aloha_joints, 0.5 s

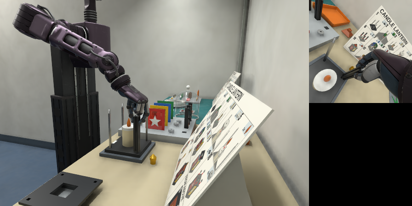R joints 94 57 -121 92 71 -29 30, 553 -264 106, -1 -2 -100, 95 32 -2, 13, tips 12 25 105, 19 51 105, 6 51 106, -8 36 47, -18 35 43. Torso joints 729. Base. Camera 920 -757 287, -51 83 -20, 85 53 2
[1.643, 0.993, -2.120, 1.607, 1.232, -0.501, 0.529, 0.17, 0.012, 0.025, 0.105, 0.019, 0.051, 0.105, 0.006, 0.051, 0.106, -0.008, 0.036, 0.047, -0.018, 0.035, 0.043, 0.729, 0.000, 0.000, 0.000]

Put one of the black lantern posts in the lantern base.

[1.632, 0.991, -2.118, 1.602, 1.219, -0.492, 0.537, 0.16, 0.012, 0.024, 0.105, 0.020, 0.052, 0.106, 0.006, 0.052, 0.106, -0.008, 0.036, 0.047, -0.018, 0.035, 0.043, 0.729, 0.000, 0.000, 0.000]
